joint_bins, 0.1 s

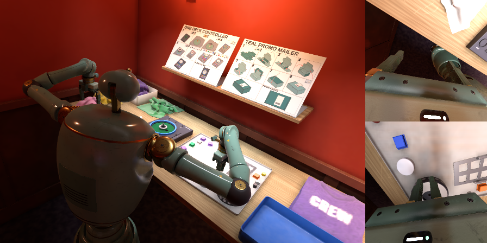R joints 129 102 -106 130 -132 126 -86, 329 -439 86, 0 1 -100, 94 -33 0, 18. L joints 169 83 -130 122 163 -139 93, 366 399 199, 0 0 -100, 0 -100 0, 110. Torso joints 233. Base. Camera -570 -565 826, 81 32 -49, 42 -90 11

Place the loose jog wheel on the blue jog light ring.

120 137 137 121 124 130 110 43 128 128 128 128 128 128 128 255 128 128 128 128
